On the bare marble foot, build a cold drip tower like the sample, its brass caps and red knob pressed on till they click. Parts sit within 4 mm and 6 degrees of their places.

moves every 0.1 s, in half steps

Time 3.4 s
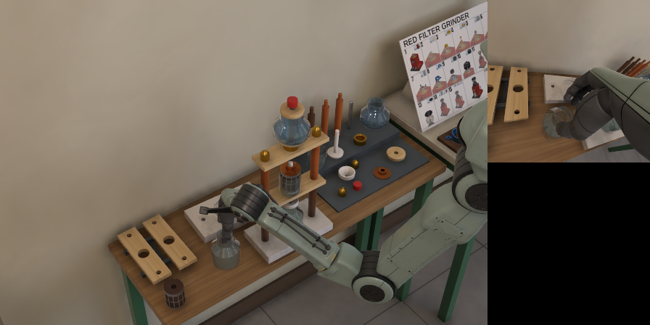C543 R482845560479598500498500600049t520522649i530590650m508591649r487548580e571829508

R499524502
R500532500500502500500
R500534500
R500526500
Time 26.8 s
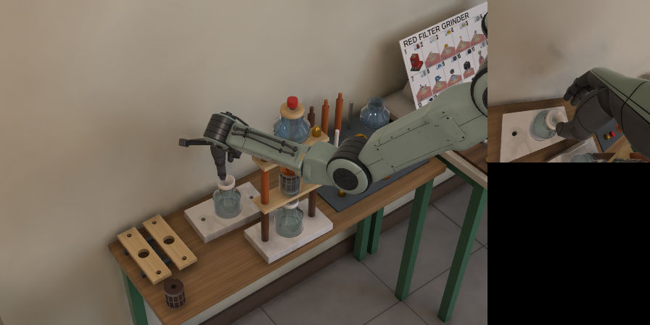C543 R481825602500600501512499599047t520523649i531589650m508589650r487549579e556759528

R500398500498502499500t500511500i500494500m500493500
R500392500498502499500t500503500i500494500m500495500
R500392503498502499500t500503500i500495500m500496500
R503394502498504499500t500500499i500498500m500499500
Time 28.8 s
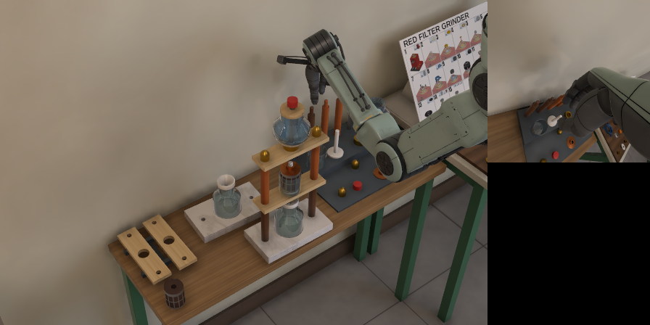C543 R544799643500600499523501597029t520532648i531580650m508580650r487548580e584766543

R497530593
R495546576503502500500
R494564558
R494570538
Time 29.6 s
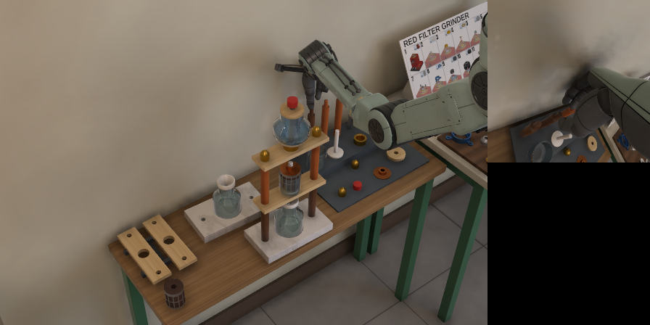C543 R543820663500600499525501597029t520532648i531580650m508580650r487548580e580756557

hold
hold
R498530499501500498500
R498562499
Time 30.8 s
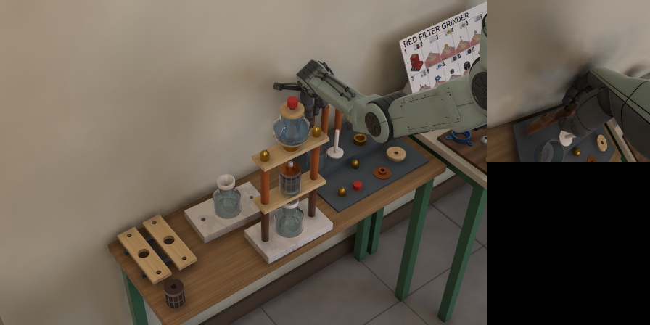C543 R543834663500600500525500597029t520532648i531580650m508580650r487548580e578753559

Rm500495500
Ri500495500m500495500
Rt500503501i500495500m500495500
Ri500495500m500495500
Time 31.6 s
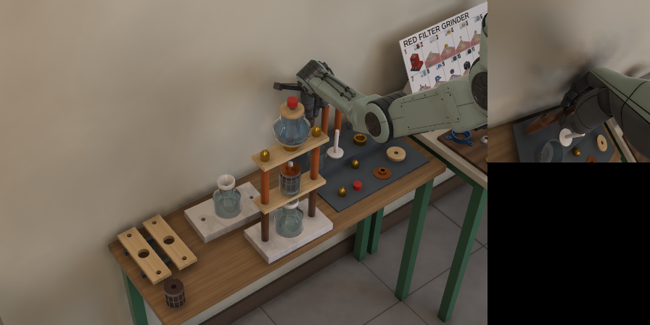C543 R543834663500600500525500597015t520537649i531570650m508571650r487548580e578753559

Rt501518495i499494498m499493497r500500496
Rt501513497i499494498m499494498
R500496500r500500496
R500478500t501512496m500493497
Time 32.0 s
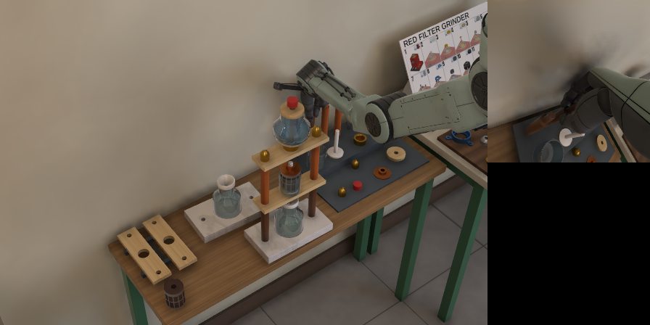C543 R543834663500600500525500597013t520539649i531570650m508571650r487548575e578753559

R501456498t501513496r500500497
R498440489i499493498r500501497
R496430479t501515496m500493497r500501497
R494428468500502500500t502517495i498492497m500491496r500501497
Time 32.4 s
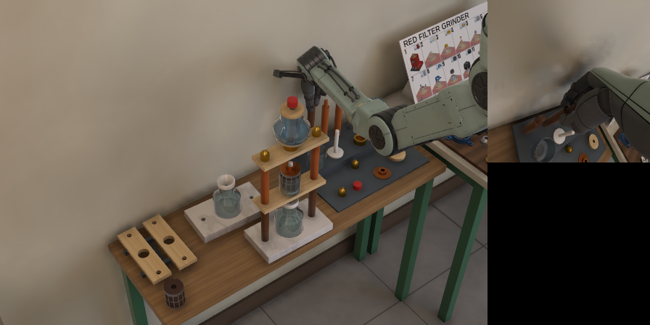C543 R543820660500600501525499597013t520539649i531570650m508571650r487549571e580758554

R492428454r500501497
R488426443497502500500
R484422438r500501498
R481422433497502500500
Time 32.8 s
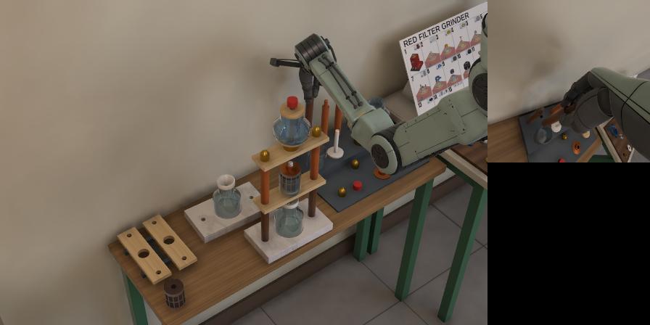C543 R540803647499600500526500597013t520539649i531570650m509571650r487550568e581764546

R471430425497502500500
R460438424499504502500
R445452420499504502500
R434466422500504500500
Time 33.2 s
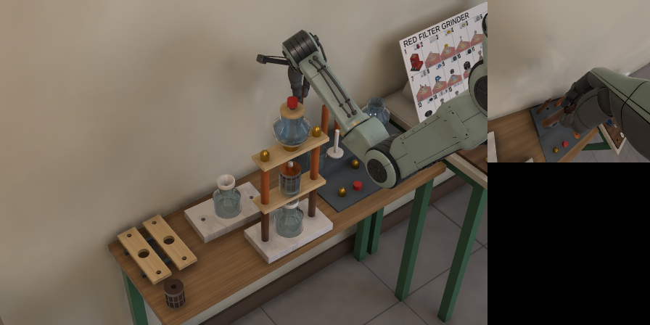C543 R530790630498600501529500596013t520539649i531570650m509571650r487551568e578767539

R424484425502506501500
R419498428500506503500
R418514433499508502500
R420532440500510500500
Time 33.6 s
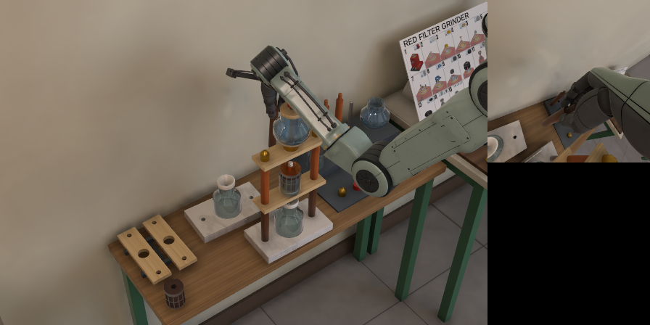C543 R512791614497600502534499594013t520539649i531570650m509571650r487551568e570766532

R428556456500516500500
R441576472500520500500
R460584493498520499500
R476582505498520499500
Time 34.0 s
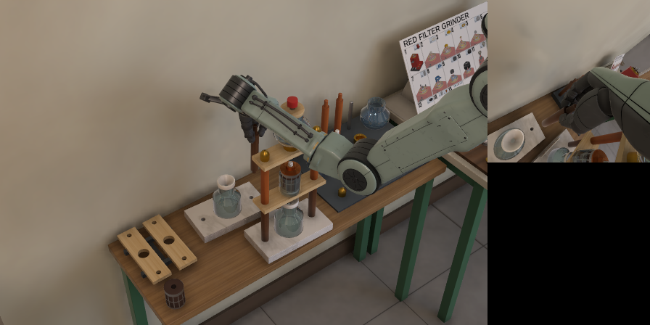C543 R501808610499600503548498588013t520539649i531570650m509571650r487551568e562763530

R486576509497518500500
R490566510497514500500
R490560510498512499500
R491556508498512499500
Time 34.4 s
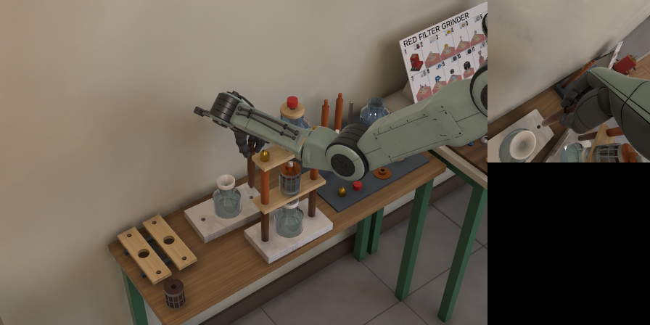C543 R499822611500600501557499582013t520539649i531570650m509571650r487551568e555756534

R495550504500508500500
R499538502
R500518500
hold
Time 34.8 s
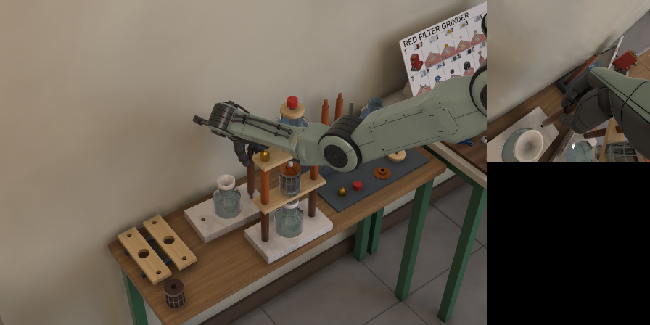C543 R498830612500600501560499580013t520539649i531570650m509571650r487551568e552752537

hold
hold
hold
R502502501496500499500
R502506501
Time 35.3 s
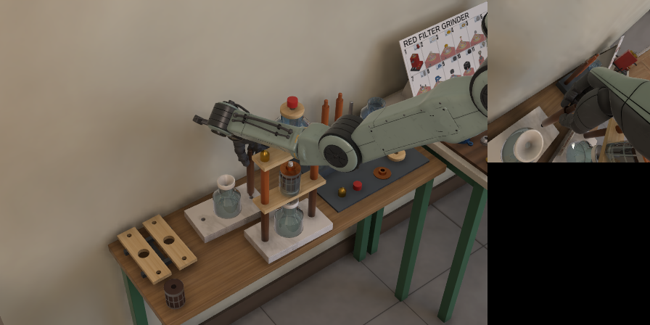C543 R498830612500600500560500580013t520539649i531570650m509571650r487551568e552751537

R500508503
R500510500
R500510500
R500510500
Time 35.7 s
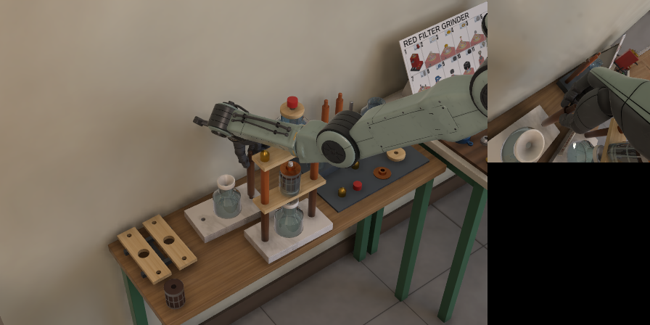C543 R498833612500600499560501580013t520539649i531570650m509571650r487551568e551750538

R500510500
R500510500
R500510500
R500510500
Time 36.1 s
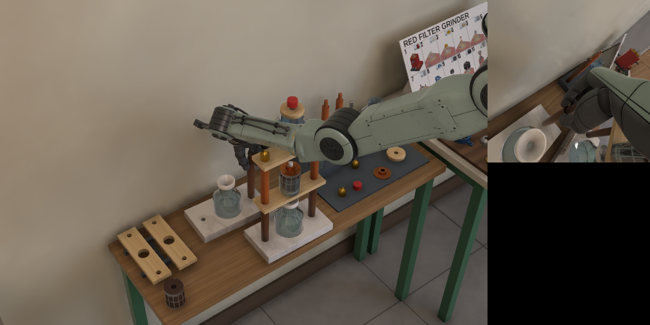C543 R498835612500600499560501580013t520539649i531570650m509571650r487551568e549748539

R500510500
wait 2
Rt501515495m499492497r500501500
R500500500t501507498i499497499m500497499
Rt500499500i500501500m501500500r500499500
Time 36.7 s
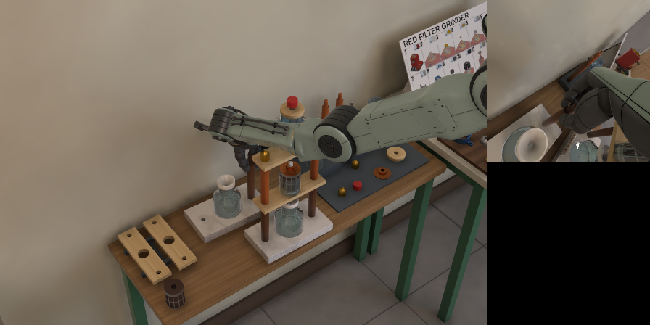C543 R498836612500600499560501580013t520538648i531570650m508571650r487551567e549747540

Rm500501500r500499500
Ri500501500
Rt500500499m500501500
R500498500t500499500i500502500m500502500
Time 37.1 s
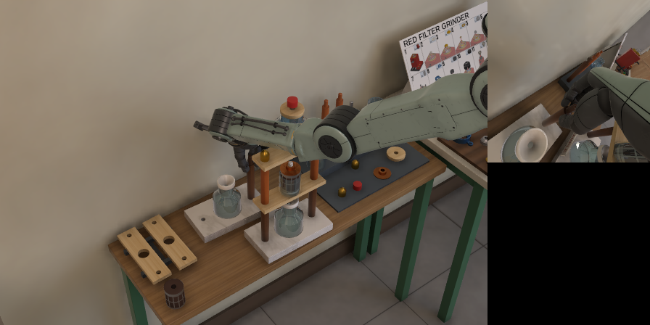C543 R498836612500600499560501580017t520537649i531572650m508572650r487550568e549747540

Rt500495500i500507500m500507500r500500502
R500494500t500493500i500508499m500509499r500499506
R500486500t500496500i500506500m500506500r500499508
R501464498t500499500r500499507
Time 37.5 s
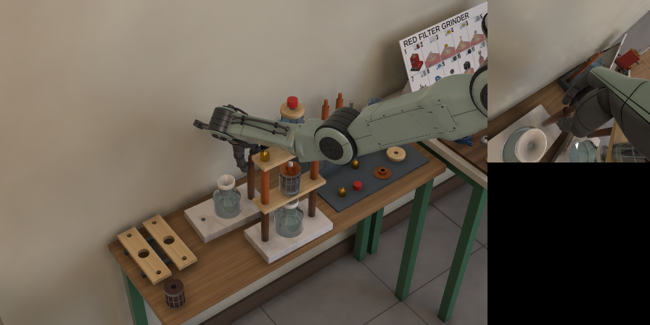C543 R498834612500600499560501580030t520531648i531580649m509581649r487549573e550749539

R501440498r500499506
R500420500500498500500
R500412500498496499500
R500404500498494499500r500500501
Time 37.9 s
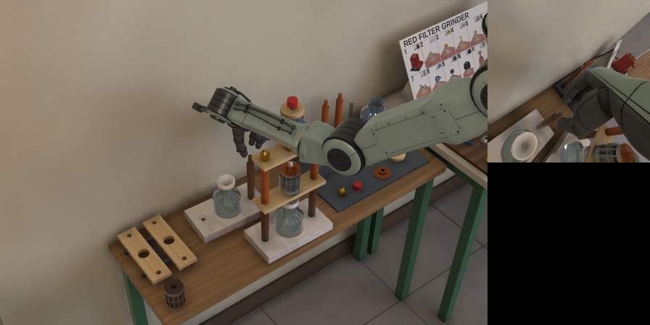C543 R498820612500600499559501581030t520531649i531581650m509581650r487548579e554754536

R499400502500492500500
R504398505501490498500
R508398509501490498500
R519404522498490499500
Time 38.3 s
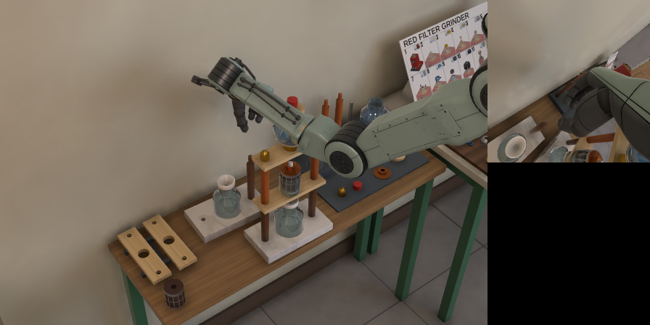C543 R499796613500600500553500585030t520531649i531581650m509581650r487548579e555755536

R529414537498490499500
R543436555500490500500
R554458571500488500500
R562482577500488500500
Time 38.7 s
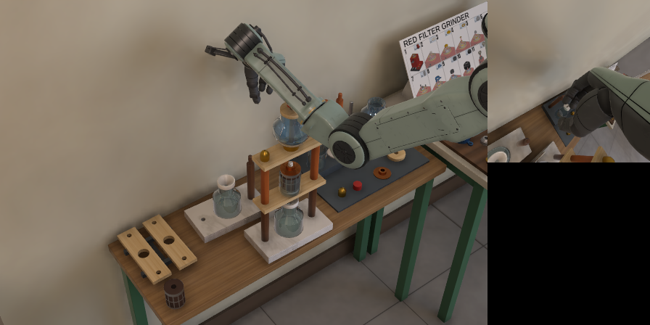C543 R508781624500600499545501589030t520531649i531581650m509581650r487548579e558754543

R564498578500490500500
R562516577501490498500
R560528576503488500500
R556546568502488501500
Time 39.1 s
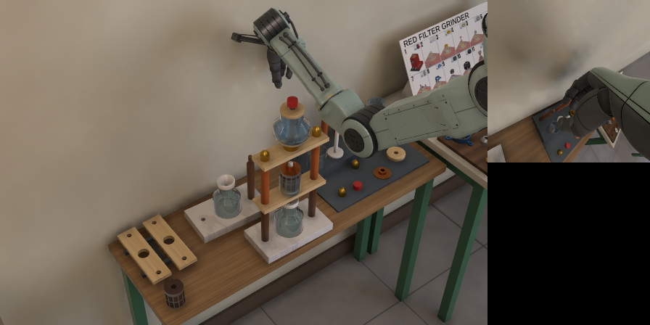C543 R522784642501600499537501593030t520531649i531581650m509581650r487548579e566754550

R550560560502490501500
R540576550502490501500
R529588537502490501500
R517598521503492500500
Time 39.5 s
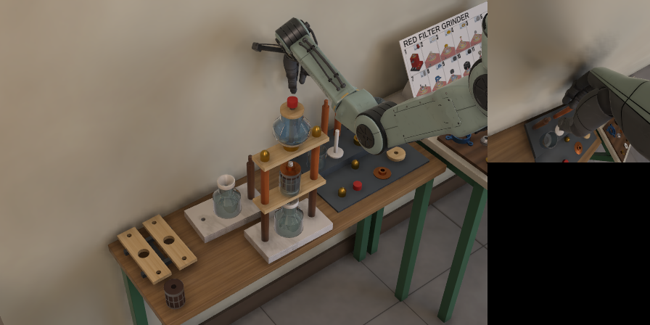C543 R531800653500600499529501596030t520531649i531581650m509581650r487548579e573755553

R508600509504494501500
R503586502503494502500
R500564500502496501500
R500538497
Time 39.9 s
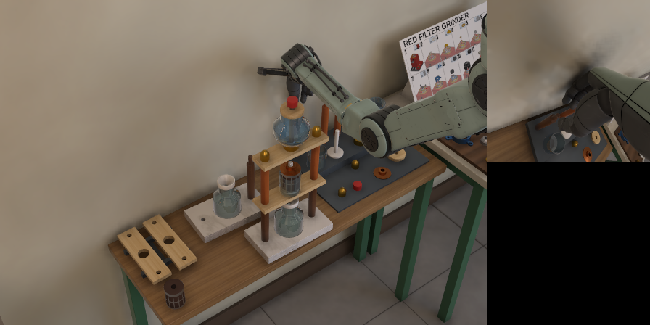C543 R532818655500600500525500597030t520531649i531581650m509581650r487548579e575757552

hold
hold
R498500499
hold
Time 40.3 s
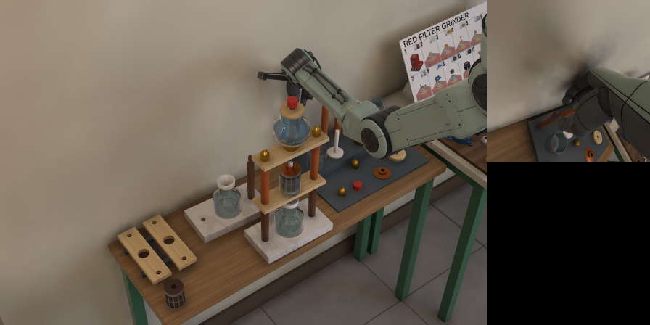C543 R532820655500600500525500597030t520531649i531581650m509581650r487548579e576757552

R497506500
R497514500
R497532500500498500500
R497554500
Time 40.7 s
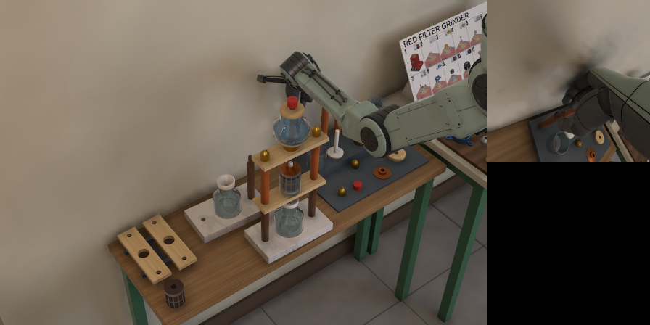C543 R532824655500600500524500597030t520531649i531581650m509581650r487548579e575757553

R500562500
R500556500502500501500
R500534500
R500512500
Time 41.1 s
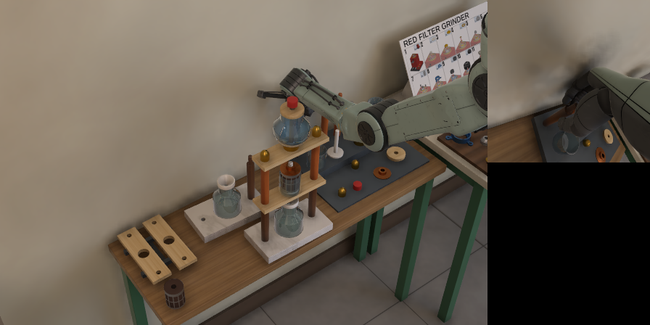C543 R532835655500600500524500597030t520531649i531581650m509581650r487548579e574754555

hold
hold
Ri500499500m500499500
Rt500504500i500495500m500495500
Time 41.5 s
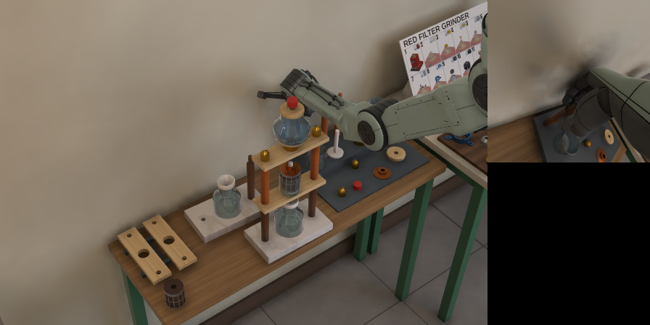C543 R532835655500600500524500597030t520531649i531580650m509581650r487548579e574754555

Ri500495500
Rt500504500i500495500m500495500
Rt499504500i500495500m500495500
Ri500495500m500495500
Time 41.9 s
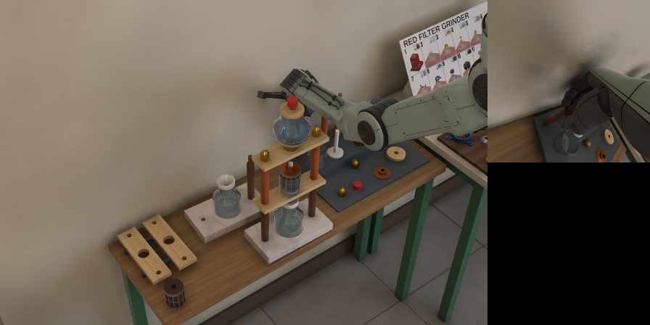C543 R532835655500600500524500597018t520537649i531573650m509574650r487548579e574754555

Rt500504500i500494500m500495500
Rt500499500i500494500m500499500
Ri500494500
Rt500507498i499498499m499496498
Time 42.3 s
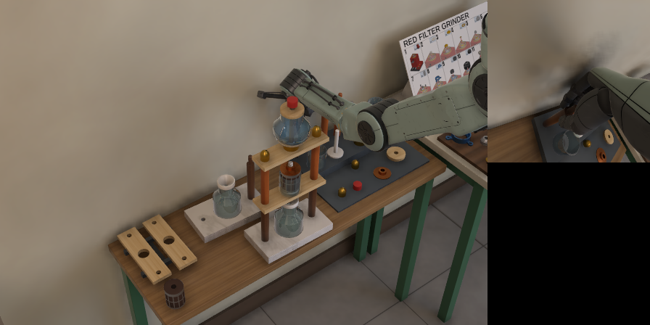C543 R532835655500600500524500597016t519535649i531568651m509572650r487548579e574754555

Rt501515496i499497498m499493497r500500497
Rm499494498r500500496
R500498500t502514497i499495498m500494498
R500482500m500493497r500500497
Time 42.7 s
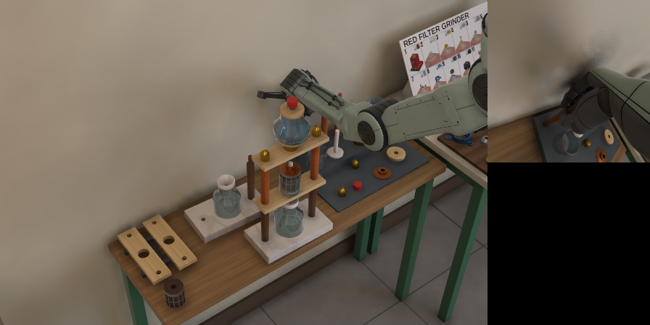C543 R532835655500600500524500597012t520539648i531569650m508572650r487548576e574754555

R501462498i499494498r500500497
R496444489499496502500r500500497
R491436476496494502500t501513496m500492497r500501497
R487434465496490502500t501515495i498493497m499491496r500501497
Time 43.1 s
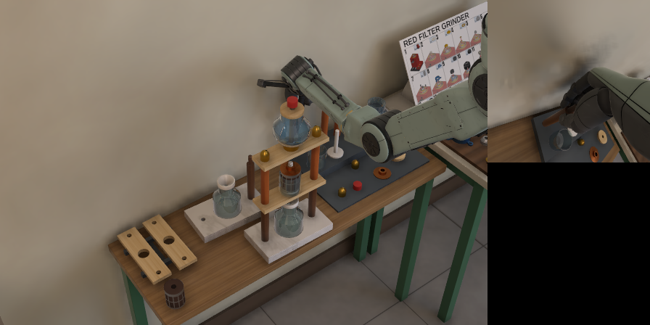C543 R530822651499600499521501598012t520539649i531569650m508572650r487549572e576759550

R479436449493486502500t501517495i498492497m499490496r500501497
R473438437489482504500r500501497
R470436430488480506500t501517495
R468434426488480506500r500501498
